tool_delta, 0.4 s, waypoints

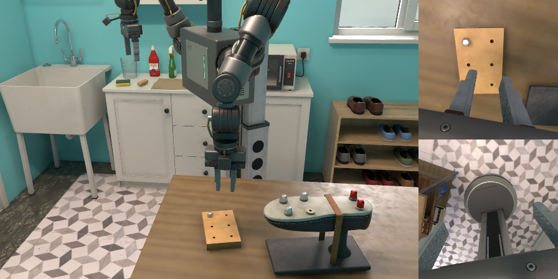R -308 327 1518, 0 100 0, -44 0 90, 110. L 38 582 942, 0 100 0, 99 0 -13, 30. Camera 726, -1 42 91, 100 1 0

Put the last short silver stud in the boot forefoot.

R502501501500500500500 L516453553500500423500
